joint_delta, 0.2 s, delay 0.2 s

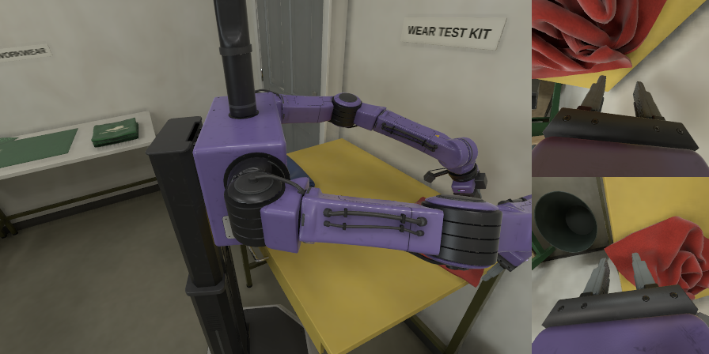R joints 92 21 60 56 -36 -77 23, 615 -149 884, -8 20 -98, -41 89 21, 41. L joints 86 8 77 53 -91 -66 30, 715 43 935, 50 -2 -87, 59 74 32, 50. Torso joints 802. Base. Camera 89 -605 1502, 0 85 -53, 100 -4 -8

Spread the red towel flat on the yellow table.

R440488542402554465387500 L500501500501500500500500 B500500500
